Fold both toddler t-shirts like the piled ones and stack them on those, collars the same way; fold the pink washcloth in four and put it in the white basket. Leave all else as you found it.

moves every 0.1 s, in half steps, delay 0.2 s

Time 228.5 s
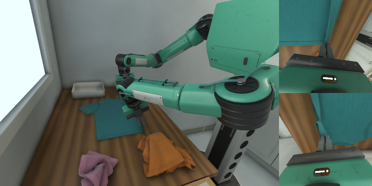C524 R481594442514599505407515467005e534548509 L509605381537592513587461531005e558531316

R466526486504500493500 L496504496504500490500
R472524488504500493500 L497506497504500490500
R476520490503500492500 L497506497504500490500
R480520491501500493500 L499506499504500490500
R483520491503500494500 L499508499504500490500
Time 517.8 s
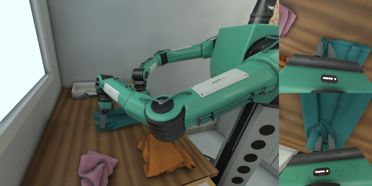C524 R509607419510599490431514571018e544541508 L461610380494597475460520589018e522551320

R494500511511502511500 L497498511523500509500
R496500513511502511500 L497498511520500509500
R496500513510502510500e493484496 L497498511517500509500
R494498514508500509500 L496496516516500507500
R494498514507500507500 L496498518514500506500
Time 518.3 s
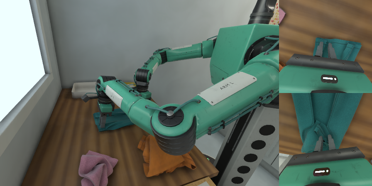C524 R508608422499600501431499573018e543537507 L460610383485599495459499591018e526553313

R494498517507500507500 L494498520511500506500
R494498520507500507500 L493498521510500504500
R494498520507500507500 L493498521510500504500
R493498518507500507500 L493498521511500506500
R493498516 L494496520508502506500
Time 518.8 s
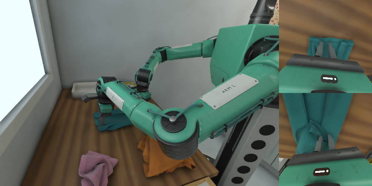C524 R505607427493599507432490572018e542535508 L458610388481598505459488591018e527555313

R493496516503498503500 L497494517506504503500
R493490513501496501500 L497490514501504501500
R493484513500494500500 L497486514499506499500
R493480510497492497500 L497480511497508500500
R491478508497492497503 L497476508496510499503
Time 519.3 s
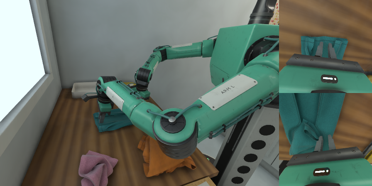C524 R503606430491599509430487570018e542533510 L456609392480598508463484591018e526555314

R489476506497490497500 L500474503494514500500
R490474504496486496503 L503474500493520499504
R489472503497482494500 L504472496492528500500
R486470500496480493504 L506468492490532499504
R483468497496478493500 L509466486490532499500
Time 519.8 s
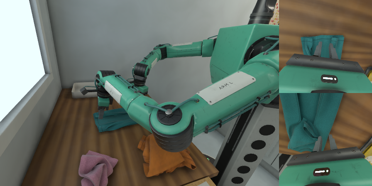C524 R500600431494600505422492562025e543530512 L456603392482598506478490597025e524551316

R480466497494476494505 L509464483490532499504e490470490
R480464494494476494500 L510460479490534499500
R480464494497480494500 L510462479490530499500
R487476496499488496500 L507476484493520499500
L504490496
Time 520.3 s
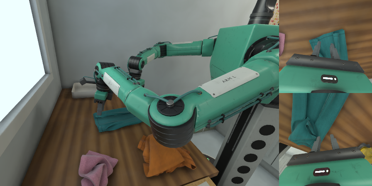C524 R495591430499600500411499545034e541526510 L458594388484599502507499600033e522544311

hold
hold
hold
R503498506 L501498504 B500500501
R503498511 L501498513 B500501504
R504498518500502500500 L500498523500502500500 B499502507
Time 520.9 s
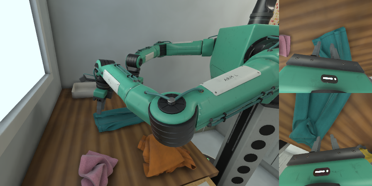C524 R494590430500600500410500543034e541526510 L458593387485599501510500599033e522543311

R504498524500504500500e508492520 L498498530500504500500 B499502509
R507498530500506500500e511492526 L498498535499506501500 B499503512
R508496537500506500500 L498496544499506501500 B499503514
R507500544500506500500 L497498551500506500500 B498504516
R507498547500508500500 L497498557500508500500 B498504518
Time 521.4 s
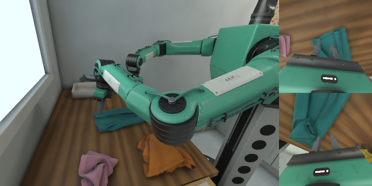C524 R494590430500600500410500543034e540524511 L458593387485599501510501599033e523544313

R508498551500508500500 L497498562501508501500 B498505521
R508498554501508501500 L495496564501508501500 B498505522
R508498557500510500500 L495498569500510500500 B498505522
R510498558500510500500 L497498571500510500500e481490564 B498505523
R511498562500510500500 L497498574500510500500 B498505524
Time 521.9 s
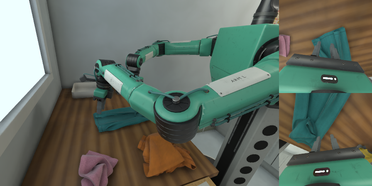C524 R494590430500600500410500543034e538524512 L458593387485599501510500600033e526544316

R509498561500510500500 L495498572500510500500 B498506525
R510498558500510500500 L495498572501510501500 B498506524
R511500557500510500500e527492544 L495498569501510501500 B498506523
R511498554500508500500 L497498565500508500500 B498505522
R508496554500508500500 L497498565500508500500 B498505522
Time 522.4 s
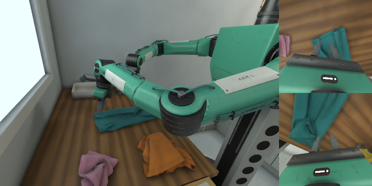C524 R494590431500600499410500544034e537523513 L458593388485599501510500599033e530542319

R507498550501508499500 L498498561500508500500 B498504520
R507498544501508499500 L497498554501508501500 B498504518
R508498540500506500500 L497498548501506501500 B498504517
R508498534501506501500 L497496540499506501500 B499503515
R505498528 L498496533 B499503512
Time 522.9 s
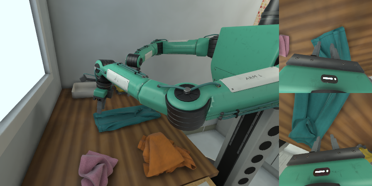C524 R494590431500600499410500544034e536522513 L458593388485599501510500599033e535541323

R504498521500504500500 L500498525500504500500 B499502509
R503498514 L501500518 B499502506
R503498506 L501496510 B500501504
hold
hold
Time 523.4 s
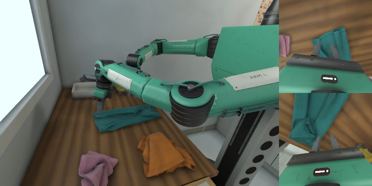C524 R494590431500600500410500543034e535522513 L458593388485599501510501599033e536540325

hold
L504498499
hold
hold
hold
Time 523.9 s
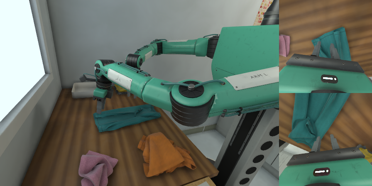C524 R494590430500600500410500543034e535522513 L458593388485599501510501600033e536540325

R501496499 L501496499
Re499508499 Le499506504
Re499514499 L504496499e497512503
R503500500e499518499 Le497514503
R501498499e499512499 L501498499e497508506
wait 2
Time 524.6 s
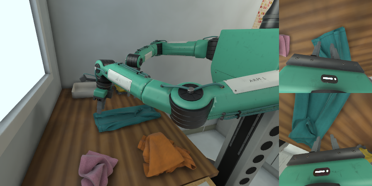C524 R494590431500600499410500543034e535525513 L458593388485599501510501600033e536542325

L503496497
hold
hold
R513498504500494500500 L524496499500508500500
R523498511499488501500 L547492499500514500503
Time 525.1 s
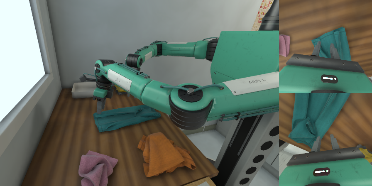C524 R494590431500600500410500543034e535525513 L458593388485599501510501599033e536542325

R530496516497484503500 L561490499501520501500
R532496516497480503503 L566490499501522501500
R534498517497478503500 L574492500501524501500
R534500517496478501500 L576494503500526500503
R537498517496476501500 L581496505500530500500e512510460
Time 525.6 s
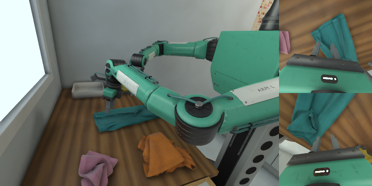C524 R502590435498600497404499527037e541525520 L475591388484599505529500596039e539547313

R537498517496474501504 L583496508500532500500
R538498516497472503500 L583494510501532499500
R537498514497472503500 L585496515501532499503
R535498513497472503500 L583498519501534501500
R534498512496470501500 L583500522501534501500
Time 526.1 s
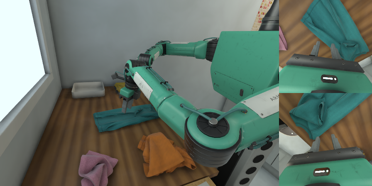C524 R511590440497600493400497503041e548525528 L496590391486599509555500583042e542550303

R532500507497472503500 L582502526500532503500
R531504506500476503500 L583506530499530504500
R532510504500478503500e513498510 L583510536499528504500e500508511
R531516503499478501500e511500509 L579514537499526504500
R528518500499478504500e510502507 L575518539497526506500
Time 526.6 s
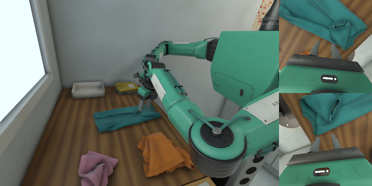C524 R518592442497599491402495482041e554525532 L515592398485598513574502567042e544553302

R525520500500480503500 L566522536499526504500
R521522499500480503500 L555522530499526504500
R517524497500480503500 L547524524499524504500
R514522497499484501500 L534522520500518506500
R511518497499490501500 L524522516500514503500
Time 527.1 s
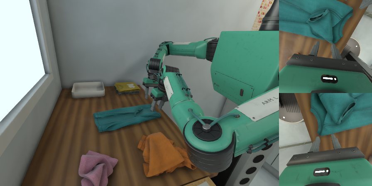C524 R524598442496599489407492463041e556526534 L531597407484598514588507547042e544557307

R509520497500494500500 L517522509500510500500
R506520497 L513522507
R503520497500498500500 L507522504500502500500
R503516497 L506520503500504500500
R504510499
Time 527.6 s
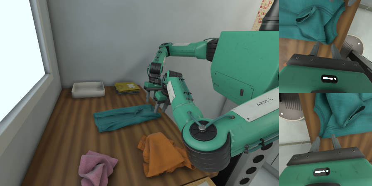C524 R525603442496599488409492458041e556528534 L535604410484598515591508541042e545560310

hold
L501498499
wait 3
R500496497 L503498497
R501496496 L503498494
hold
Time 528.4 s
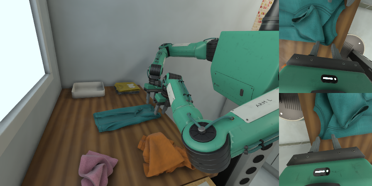C524 R525605441496599488410492458041e556529534 L536605411484598516592508539042e545560309

hold
hold
R501504499 L501502504
R501508499 L499506507
R503512500 L499510510501500501500
R503514500 L499512510
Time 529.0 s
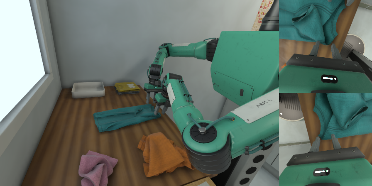C524 R525605441496599488410492458041e556530533 L535606411484598516592508539042e545561310

R501514499 L500516506
R500514500 L500516500
R500512500500498503500 L501514499
R503510500 L503512500
R504504499500500500500 L503506500
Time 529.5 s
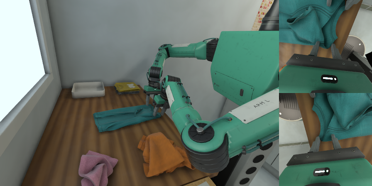C524 R525610442496599488410491458041e556531533 L535610413484597516591509539042e546563311

hold
R501498499
hold
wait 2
L501500499500498500500
R501500499 L501502499
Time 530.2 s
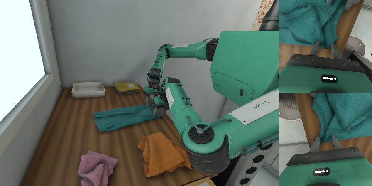C524 R525611442496599488410491458041e556532533 L535611413484597516592509539042e546563311

R501502499 L501502499
R503504497 L500504500
R503504497
R501504499 L501502499
R501504499 L501502499
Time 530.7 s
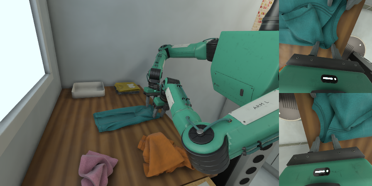C524 R525611442496599488410491458041e556532533 L534612413484597516591509540042e547564311

hold
R501502499500500500494 L500502500500500500493
hold
R501504499 L501504499
L503504500
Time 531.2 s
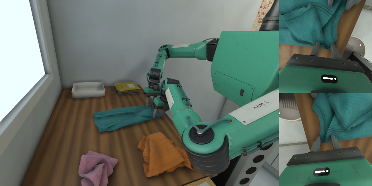C524 R525611442496599488410491458035e556532533 L534612413483597516591509540035e547564311

R501504499500500500494 L503502500500500500494
R501502499
R503502500500500500493 L503504500501500499493
R503504500
R504504499500500500494 L504504499500502497493
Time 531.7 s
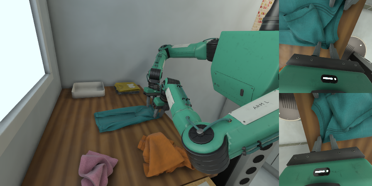C524 R525611442495599488410491458023e556532533 L534612413483597516591509540024e547564311

hold
R503504500501500499492 L501504499500500500492
hold
R503504500501500499496 L504504499500500500496
hold
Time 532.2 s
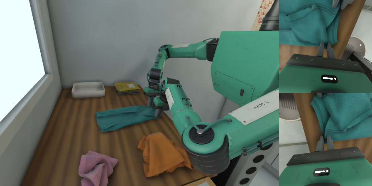C524 R525611441495599488410490457008e556532533 L534612413483597516591509540009e547564311

hold
hold
hold
hold
L501504499
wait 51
R503500500 L501500499500500497500
R503496500501500496500 L501496499
R501492499503500494500 L500492497501500496500
R497486497 L497490497501500496500
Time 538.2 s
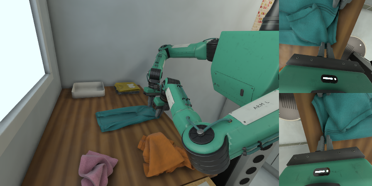C524 R525611442496599488410491458007e555532533 L534612413484597516591508540007e547564311

R496482496503500497500 L496486496501500496495
R494478494501500496500 L496482496501500496500
R490472493503500494495 L493476493501500496500
R484468493 L487472490501500496500
R480462489503500497500 L483466489501500496500
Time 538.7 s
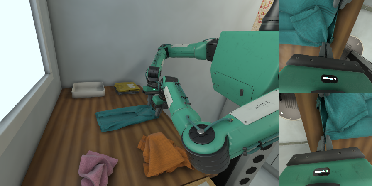C524 R524607441500599490410495457006e553530531 L533608412488598517592504540003e546562310

R475456486501500496500 L477460489501500496500
R469452483503500494500 L475456486501500496500
R465452481503500494500 L472456486503500497500
R463456480 L470462484503500497500
R462460481503498497500 L468464481501500496500
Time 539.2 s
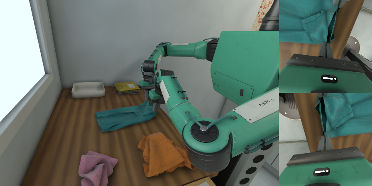C524 R517596438504600492410500457004e547527527 L527599410492598519592500540003e544557308

R462466481504498496500 L466470480501500496500
R459468479503500494500e466482466 L463470480503500494500
R455470477503500494500 L461474480503500494500
R451472476 L461474480503498494500
R449476474503500497500 L459478479
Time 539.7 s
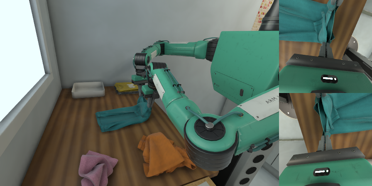C524 R506587433509599494410505457004e539523518 L517590405497598521591495540003e543552305

R449478474503500494500 L456480478503500497500
R451486476503498494500 L458488477503500494500
R451492476501498496500 L456492476503500494500
R451500476503500497500 L458500477503500494500
R451506476504500496500 L458506477
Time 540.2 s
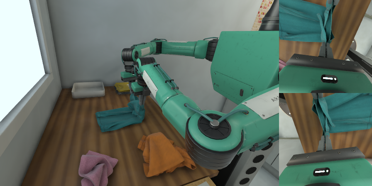C524 R491582426514599497411511456004e531522507 L505586399502597523591489540003e542549303

R451514476504500496500e468506439 L458512477503500497500
R452520474501498496500e474506445 L458516477504500496500
R453524476501498496500 L459520479503500494500e497498506
R455524477503500497500 L462522481501500496500
R459524481503500497500 L466520483501498496500
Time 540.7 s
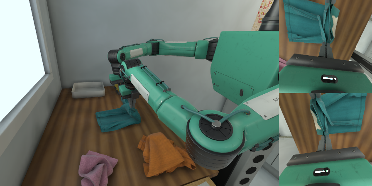C524 R478586420518598499412516455004e524523493 L494589394505597525590484540003e542549303

R463526483503500497500 L470522484503498497500
R468526484503500497500 L472522486503500497500
R472528483503498497500 L475524486501500496500
R475530486501498496500 L479526487501500496500
R477530489501500496500 L480526489503500497500
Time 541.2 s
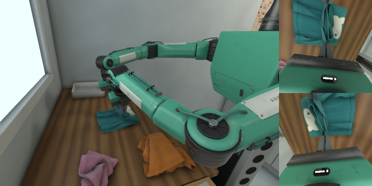C524 R467594415522597501413521455004e520527480 L484596389510596527589480540003e542550305

R479530490503500497500 L482526490503500497500
R482530490 L485526490
R486530491503500497500 L487526493501500499500
R487528493 L489524494501500496500
R489526494501500499500 L492524494
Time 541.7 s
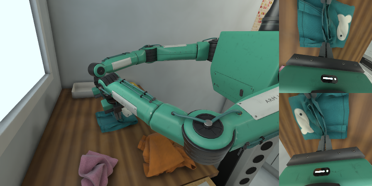C524 R461602412526597503414525456004e518532469 L479604387512595529589477540003e542552308

R492524494501498499500 L494522494501498499500
R496514496 L497512497
L500502497500500500500
hold
hold
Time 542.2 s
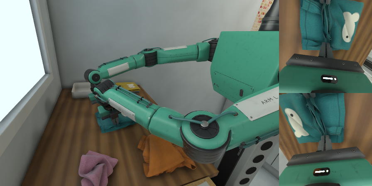C524 R459607411527596504415526455004e518535463 L477608386514594530588475540003e542554310

R503500500
R503500500500500500510 L501498499500500500510
R503500500499500501504 L500498500499500501505
R501498499497502506504 L500498500499500504500
R500496500496502507500 L500496500497500506500
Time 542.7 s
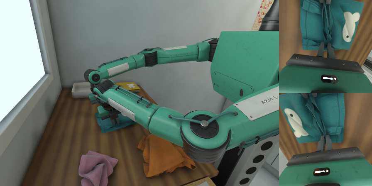C524 R459608411527596504414525455006e518535463 L477608386513595529588475540006e542554310

R500496500497500506507 L501498499497500506509
R500498497497500506500 L500498497497500506500
R500500497497500508503e499498504 L500500497497500506507
R499498499497500508500 L499498499497500508500
R499496499496502510500 L499498499496498510500
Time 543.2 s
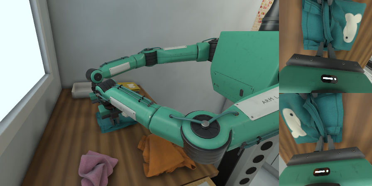C524 R458608411520598501413519455018e519534467 L476608386508596527589481540019e542554309

R497498497494502511500 L497500497494498511500
R496500496491502514500 L496498496494498514500
R493502496493500516500 L493498496493496516500
R493502496493500516500 L492500494493496516500e497490494
R492500494493502516500 L492500494491496514500
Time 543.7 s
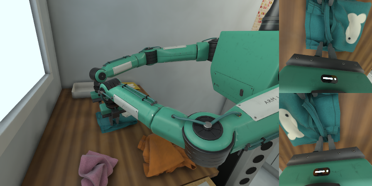C524 R456608410509599495411506455018e520534473 L475608385496598521590494543019e543553307

R492500494493502516500 L490500493491496514500
R492500494493502513500 L490498493494496514500
R490498496494500511500 L490498493494498511500
R487498493496500510500 L487498493496498510500
R486498491496500507500 L484498493496498507500
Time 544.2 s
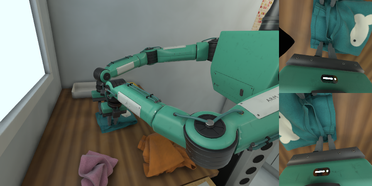C524 R454608409498599490410494456018e521535478 L472609383485598515589506546019e542551305

R485500490496502507500 L483500489497498506500
R483498489496502507500e494500483 L482498490497498506500
R482498490497500506500 L483498489497498506500
R482496490497500506500 L483498491497500506500
R485498490497500506500 L486498491497500506500
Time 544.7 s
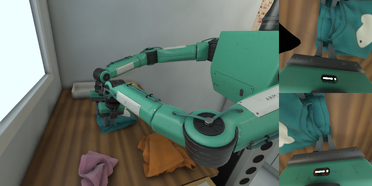C524 R449608407492599486411487457018e520535477 L467609381479597512587513547019e542550306

R486498491497500506500 L486498491497498506500
R489494494500500503500 L489494491500500503500
R492490494 L492490494
R493484493501500499500 L493484496501500499500
R494480494501500496503 L494482497501500496503
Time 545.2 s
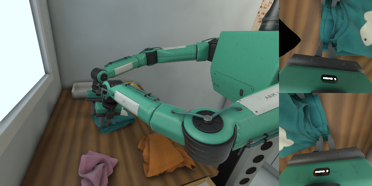C524 R445607405489598485411484458018e520535474 L463608379477597511587516547019e541549306

R496478499501500496500 L497478497
R500478500503500497511 L501478499503502497509
R507476501504500493500 L506476500504502493500
R511476503504500490510 L510478501504502490510
R514476506504498490500 L514476506504502490500
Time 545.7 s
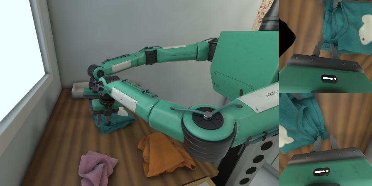C524 R444603404493599487410488457030e519533470 L462603379481597513588511546031e540547307

R517476509506498492510 L517476509506502489510
R521472510506500489500 L521472510506502489500
R523472509506500489500 L523472509506502492500
R517482506 L516482504503502494500
L507492501
